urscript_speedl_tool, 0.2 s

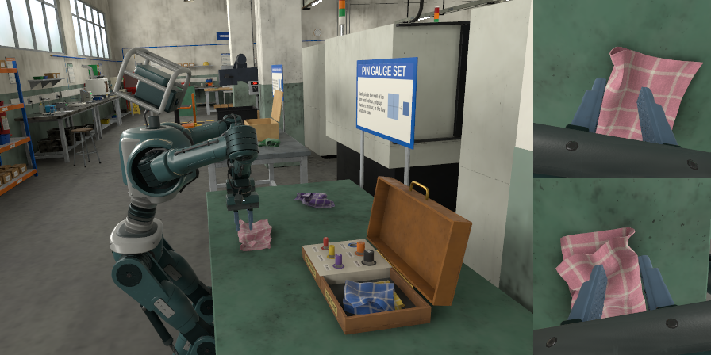R -105 551 1394, 0 100 0, -99 0 -17, 36. L -125 553 1602, 0 100 2, 99 -1 15, 36. Base. Camera 634, -1 26 97, 100 5 0

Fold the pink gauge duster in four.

speedl(in_tool([0.003, 0.001, -0.002, 0.00, 0.00, 0.00]), a=5) # right
rq_move(173) # right
speedl(in_tool([0.000, 0.000, 0.000, 0.00, 0.00, 0.00]), a=5) # left
rq_move(173) # left
set_base([0.000, 0.000, 0.00])
